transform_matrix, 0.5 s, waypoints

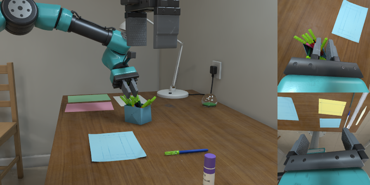R 637 -314 316, 0 0 -100, 0 -100 0, 94. L 817 166 117, 5 -77 -63, -100 1 -9, 18. Camera 407 -750 327, 42 88 -21, 90 -43 0
right matrix: 1.000 0.000 0.000 0.637 0.000 -1.000 0.000 -0.314 0.000 0.000 -1.000 0.316; gripper: 0.094
left matrix: -0.074 -0.996 0.054 0.817 -0.635 0.005 -0.773 0.166 0.769 -0.092 -0.632 0.117; gripper: 0.018

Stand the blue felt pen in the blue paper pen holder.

right matrix: 0.998 -0.039 0.054 0.650 -0.039 -0.999 -0.008 -0.296 0.055 0.006 -0.998 0.297; gripper: 0.054
left matrix: -0.073 -0.996 0.054 0.816 -0.636 0.005 -0.772 0.176 0.768 -0.091 -0.633 0.137; gripper: 0.021
